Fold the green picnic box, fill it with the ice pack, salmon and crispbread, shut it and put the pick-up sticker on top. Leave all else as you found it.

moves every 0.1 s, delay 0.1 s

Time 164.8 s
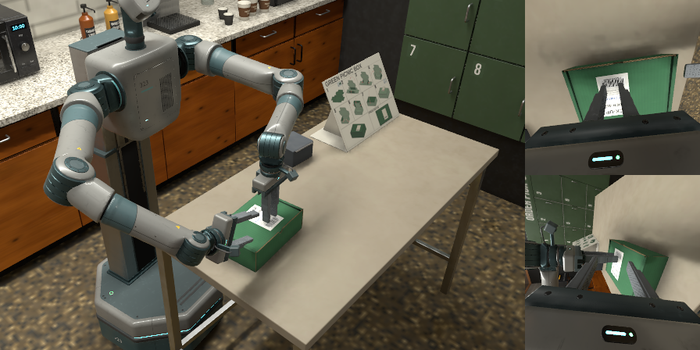C535 R495751544555537575478593470070e384687512 L508769573500600501441500419028e522693657

hold
L500493503
L501474505500500500508
L507460517
L514456533500500500508
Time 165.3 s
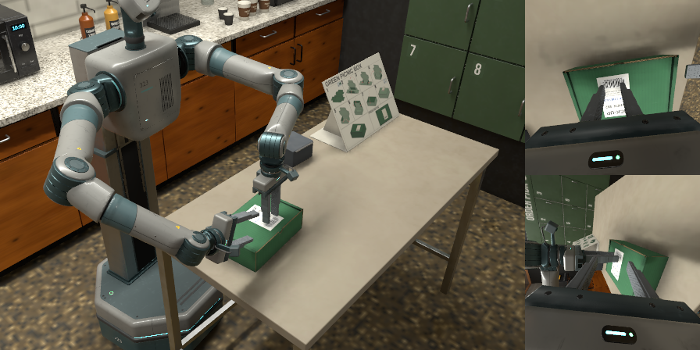C535 R495751544555537575478593470070e384687512 L509766573500600500441500419036e523694657

L520464548
L524472555500500500508
L526478557e523487551
L527480558500500500508e521488554
L527480558e518488555
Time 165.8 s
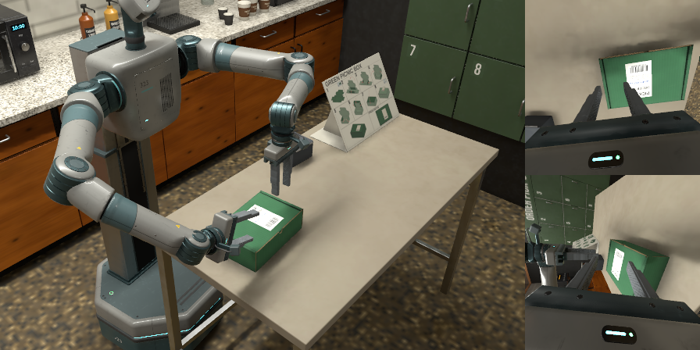C535 R495751544555537575478593470070e383687512 L519751596501600499441500419061e535684680

L526479557501500501500
L519484545
L511491526
L503496510
hold
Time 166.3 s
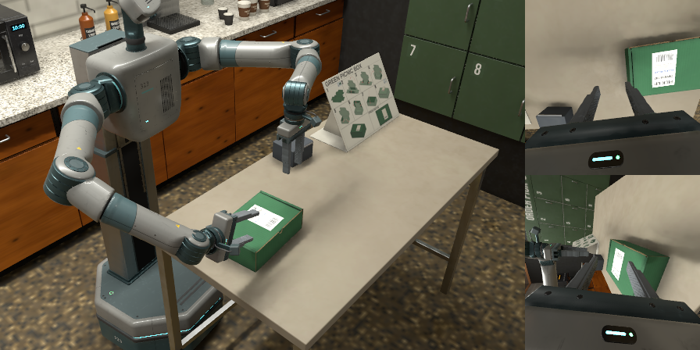C535 R495750544555537575478593470070e383687512 L527746612500600500441500419061e539682696

hold
hold
hold
hold
R501498503 L501500503
R501498504
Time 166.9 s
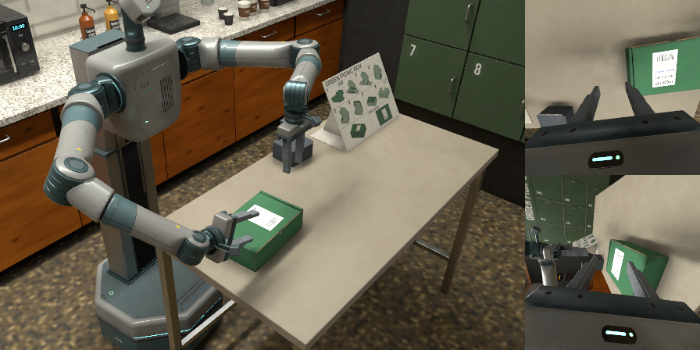C535 R495751544555537575478593470070e383687512 L527746612500600500441500419061e539681696

hold
hold
hold
hold
R490488487
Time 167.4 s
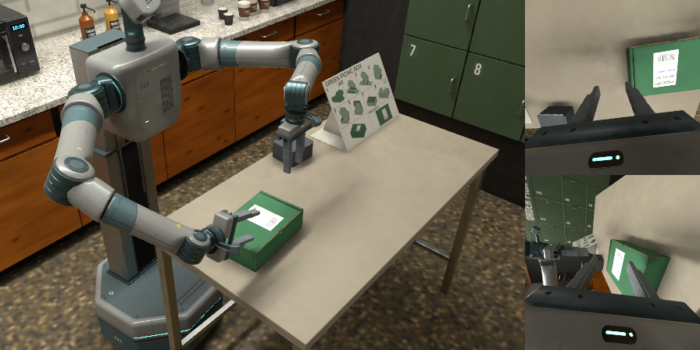C535 R495750545555537575478593470070e383687512 L527746612500600500441500419061e539682696

R480477474
R472468462
R471468463e483485499
R479478474e491489500
R490488488e500495500 L500499502
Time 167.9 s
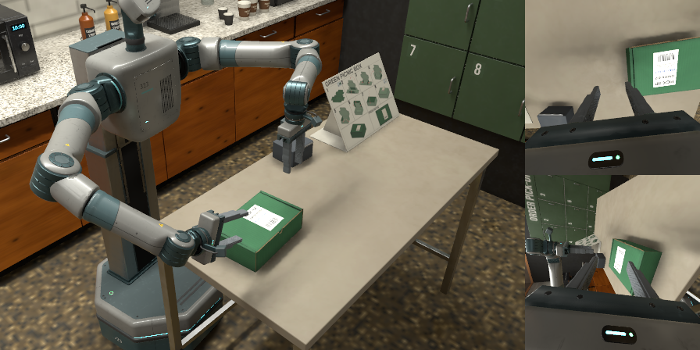C535 R485740531555537575478593470070e375682512 L527746612500600500441500419061e539682696

Re504501500
hold
hold
hold
hold
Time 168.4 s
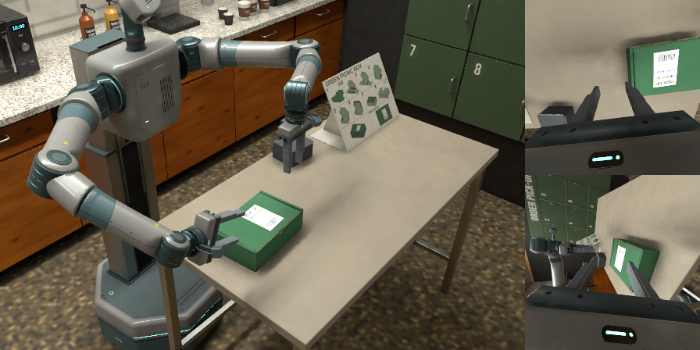C535 R485739530555537575478593470070e375682512 L527746612500600500441500419061e539682696

hold
hold
hold
hold
hold
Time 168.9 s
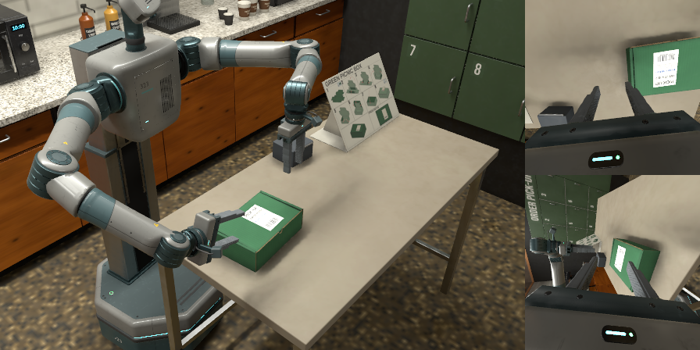C535 R485739530555537575478593470070e375682512 L527746612500600500441500419061e539681696

done
